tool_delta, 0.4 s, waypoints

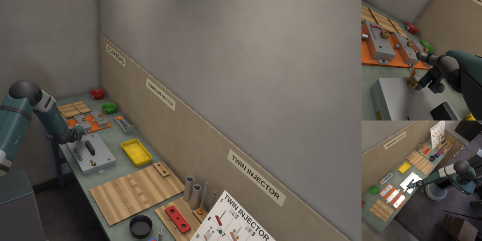R -425 1014 1199, 0 95 31, 23 -30 93, 0, tips 52 87 90, 15 57 127, 6 44 75. Base. Camera 1069, 7 57 82, 99 -12 0

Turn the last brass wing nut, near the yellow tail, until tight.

R534516508500501495500t479458489i496495498m500500501 B500500500
